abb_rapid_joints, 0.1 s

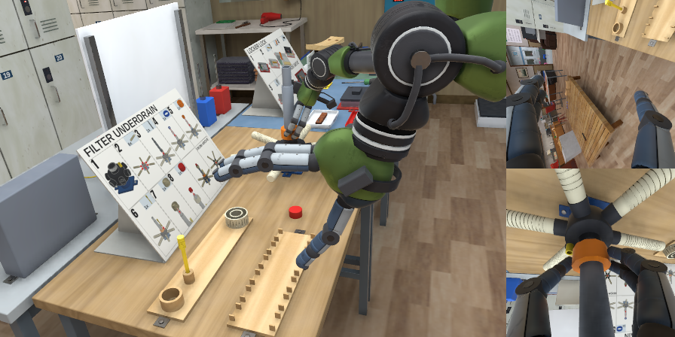R joints 43 -5 86 -7 -35 -130, 445 -502 124, 46 11 -88, -19 98 2, 46, tips 0 -32 145, 12 31 146, -12 31 146. L joints 1 -40 141 0 -84 -1, 356 223 316, 83 1 -56, -56 0 -83, 126, tips 0 75 145, 12 -74 147, -12 -74 147. Torso joints 824. Base. Camera 257 630 590, 24 -86 -45, -97 -22 -10
T_ROB_R: MoveAbsJ [43.4,-4.6,86.3,-7.2,-35.4,-129.9], vmax, fine, tool0;
T_ROB_R: g_MoveTo 45.7;
T_ROB_R: Set_thumb [0.0,-31.5,145.0];
T_ROB_R: Set_index [11.5,31.4,146.2];
T_ROB_R: Set_middle [-11.5,31.1,146.2];
T_ROB_L: MoveAbsJ [1.0,-40.4,140.6,0.0,-84.2,-0.7], vmax, fine, tool0;
T_ROB_L: g_MoveTo 126.1;
T_ROB_L: Set_thumb [0.0,75.2,145.4];
T_ROB_L: Set_index [11.5,-74.0,146.6];
T_ROB_L: Set_middle [-11.5,-74.0,146.6];
Set_torso [823.9];
Set_base [0.0,0.0,0.0];

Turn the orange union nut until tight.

T_ROB_R: MoveAbsJ [35.1,-5.5,87.1,-36.1,-47.1,-86.9], vmax, fine, tool0;
T_ROB_R: g_MoveTo 31.0;
T_ROB_R: Set_thumb [0.0,-12.2,139.6];
T_ROB_R: Set_index [11.5,16.5,142.8];
T_ROB_R: Set_middle [-11.5,16.2,142.6];
T_ROB_L: MoveAbsJ [1.1,-40.4,140.6,0.1,-84.2,-0.8], vmax, fine, tool0;
T_ROB_L: Set_index [11.5,-74.1,146.5];
T_ROB_L: Set_middle [-11.5,-74.1,146.5];
Set_base [-0.1,0.0,0.0];
